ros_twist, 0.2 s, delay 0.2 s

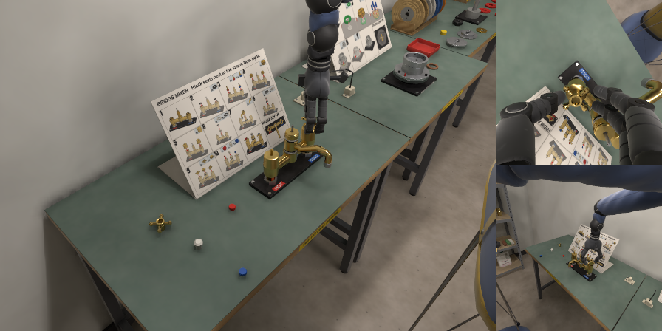R 589 -400 145, 0 0 -100, -51 86 0, 48, tips 0 -36 176, 15 35 178, -15 34 178. Camera 313 507 844, 34 -64 -69, -88 -47 0

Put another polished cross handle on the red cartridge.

twist: {linear: {x: 0.000, y: 0.002, z: 0.082}, angular: {x: 0.00, y: 0.00, z: 0.00}}
gripper: {position: 0.049}
thumb: {thumb_x: 0.000, thumb_y: 0.000, thumb_z: 0.000}
index: {index_x: 0.000, index_y: 0.000, index_z: 0.000}
middle: {middle_x: 0.000, middle_y: 0.000, middle_z: 0.000}
